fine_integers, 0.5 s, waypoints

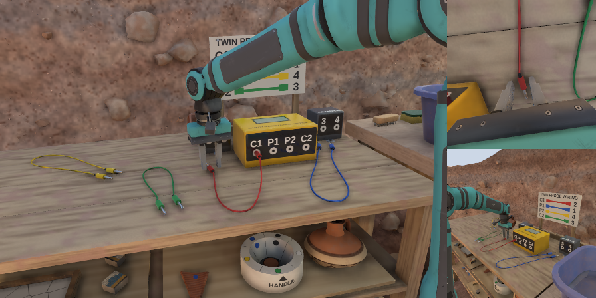R 492 434 25, 3 1 -100, -42 91 0, 31. Camera -267 306 355, 93 11 -35, 10 -99 -5
49199,43384,2526,-6619,30366,112,3116

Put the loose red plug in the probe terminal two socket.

49180,43583,1326,-7076,29877,240,16
